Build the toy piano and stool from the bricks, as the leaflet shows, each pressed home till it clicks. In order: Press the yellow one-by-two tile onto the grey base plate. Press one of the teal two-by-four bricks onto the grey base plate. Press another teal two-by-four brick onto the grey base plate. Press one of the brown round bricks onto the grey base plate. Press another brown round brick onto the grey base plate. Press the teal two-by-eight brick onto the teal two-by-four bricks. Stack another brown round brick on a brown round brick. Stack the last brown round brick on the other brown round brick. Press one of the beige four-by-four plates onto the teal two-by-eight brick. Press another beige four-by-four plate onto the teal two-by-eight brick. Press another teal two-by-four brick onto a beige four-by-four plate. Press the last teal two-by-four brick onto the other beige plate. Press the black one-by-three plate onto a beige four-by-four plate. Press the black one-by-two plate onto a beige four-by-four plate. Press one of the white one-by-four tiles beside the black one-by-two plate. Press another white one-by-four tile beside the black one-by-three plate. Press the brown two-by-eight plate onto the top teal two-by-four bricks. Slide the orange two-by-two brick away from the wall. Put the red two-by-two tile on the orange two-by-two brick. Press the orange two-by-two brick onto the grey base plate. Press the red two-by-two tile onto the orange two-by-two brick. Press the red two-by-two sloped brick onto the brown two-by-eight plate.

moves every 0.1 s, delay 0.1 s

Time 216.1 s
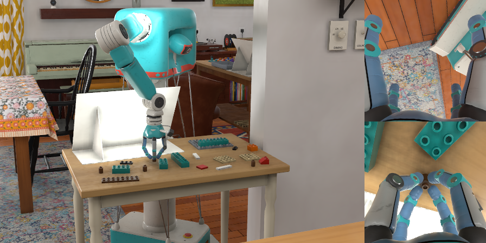C514 R472649715500600500400500497013t500487624i514500623m500514624r486500623e438535695 L477721932505600494579492439126t500573623i573500623m500427623r427500623e466597925

Rt500504498i495500498m500494497r505500498
Rt500510494i489500493m500486492r512500493
Rt500515492i482500488m500480488r519500488
Ri484500489m500481489r518500489
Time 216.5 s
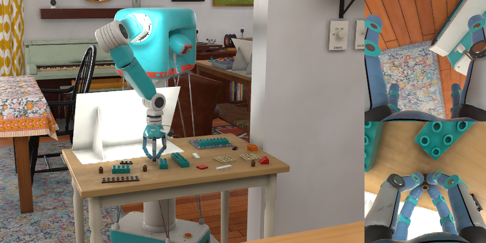C514 R472649715500600500400500497011t500489624i511500624m500513624r486500624e438535695 L477721932505600494579492439126t500573623i573500623m500427623r427500623e466597925

Rt500513493i484500490r517500490
R500497500
R500495500m500481489r518500490
R500491500
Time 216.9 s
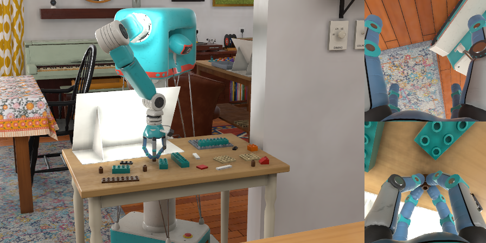C514 R472649715500600500400500497010t500489623i511500623m500513623r487500623e438535695 L477721932505600494579492439126t500573623i573500623m500427623r427500623e466597925

R500489501t500514492i483500490m500480488r519500489
R500485500
R500483500
R500488500i482500489m499479487r520500488
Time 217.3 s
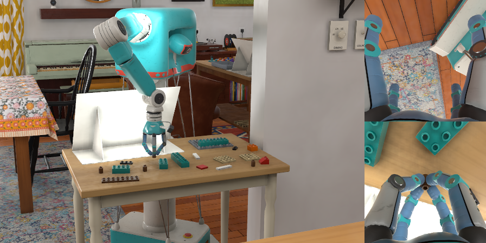C514 R472645715500600500400500497010t500490623i511500623m500513623r487500623e436531695 L477721932505600494579492439126t500573623i573500623m500427623r427500623e466597925

hold
R500498500
hold
R503498501500499500500
